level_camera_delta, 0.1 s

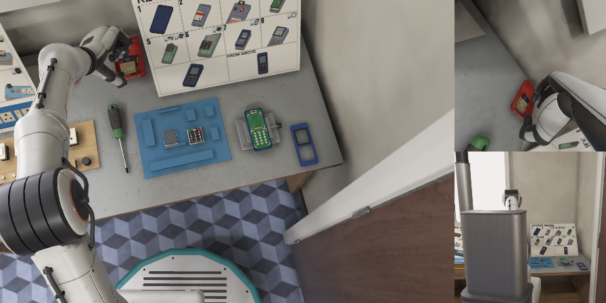R -302 1000 550, 41 91 5, -20 4 98, 21, tips 24 37 155, 24 96 157, 9 62 105, -14 57 94, -30 56 84. Camera 1054, -1 96 29, 100 1 0

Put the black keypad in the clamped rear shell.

R500495475499500500499t500500500i500500500m500500500r500500499l500500500
